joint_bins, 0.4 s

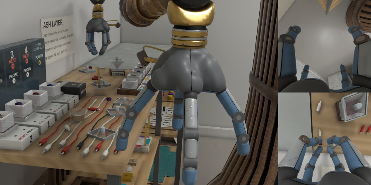R joints 68 78 -110 75 83 -68 -30, 663 -592 101, -1 1 -100, 76 66 0, 29, tips 0 -24 179, 24 0 178, 0 24 178, -24 0 178. L joints -5 51 96 114 -52 -100 -18, 336 653 140, 0 0 -100, 0 -100 0, 195, tips 0 110 179, 110 0 179, 0 -110 179, -110 0 179. Torso joints 481. Camera 407 1224 399, 2 -96 -27, -100 -2 3

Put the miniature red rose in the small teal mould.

103 113 135 69 137 135 92 37 128 128 128 128 128 128 128 128 128 128 128 128 128 128 128 128 128 128 128 255 128 128 128 128 128 128 128 128 128 128 128 128 128
